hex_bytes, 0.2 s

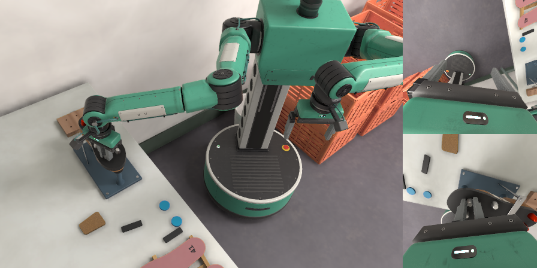R -247 950 682, 0 100 -1, -89 0 46, 16. L 357 739 631, 0 100 0, -100 0 -4, 110. Base. Camera 1125, 6 77 64, 100 -7 0

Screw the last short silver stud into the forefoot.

8018008008097EA6BFB70800800800800800800000800800800
